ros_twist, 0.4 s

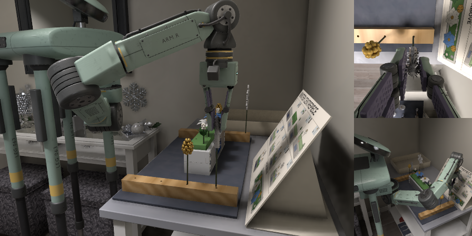R 678 -86 221, -2 0 -100, 98 17 -2, 16. Base. Camera 899 -707 383, -46 86 -22, 88 47 -3

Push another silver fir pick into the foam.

twist: {linear: {x: -0.156, y: 0.105, z: 0.078}, angular: {x: 0.00, y: -0.02, z: 0.00}}
gripper: {position: 0.000}
cmd_vel: {linear: {x: 0.000, y: 0.000}, angular: {z: 0.000}}
